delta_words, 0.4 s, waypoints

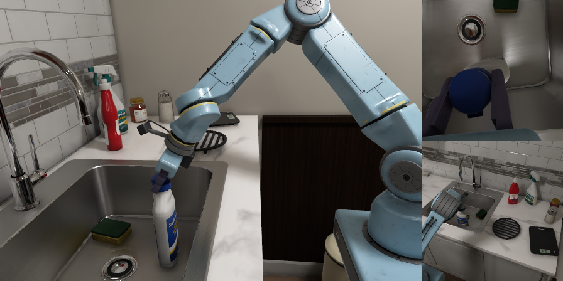R -132 333 649, -50 87 7, 11 -1 99, 42. Base. Camera 553, -2 35 94, 100 4 0

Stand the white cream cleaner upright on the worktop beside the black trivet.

R right 1 up 47 close 10 B500500500
